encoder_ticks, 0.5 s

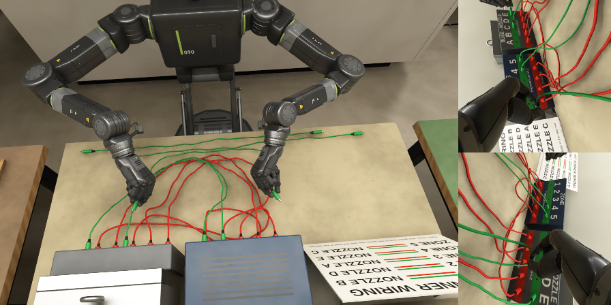R joints 90 50 -80 105 52 -54 -12, 608 -193 126, 61 -33 -72, 47 88 0, 0, tips 15 36 124, 16 58 126, 6 45 62, -10 43 56, -22 42 50. L joints 77 49 -69 110 38 -58 -12, 603 195 114, 67 38 -64, -49 87 0, 0, tips 16 -37 124, 16 -58 126, 7 -45 62, -10 -43 56, -22 -42 51. Torso joints 245. Base. Camera 881 63 887, -47 1 -88, 6 100 -2
3067,2616,1137,3246,2640,1437,1912,0,15,36,124,16,58,126,6,45,62,-10,43,56,-22,42,50,2920,2607,1267,3300,2483,1383,1910,0,16,-37,124,16,-58,126,7,-45,62,-10,-43,56,-22,-42,51,245,0,0,2048

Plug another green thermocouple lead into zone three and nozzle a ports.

3060,2521,1092,3068,2800,1686,1548,0,18,61,113,21,31,114,6,45,62,-11,43,56,-22,42,50,2974,2480,1211,3073,2722,1622,1539,0,19,-62,113,21,-32,114,7,-44,63,-11,-43,56,-21,-42,51,247,0,0,2048
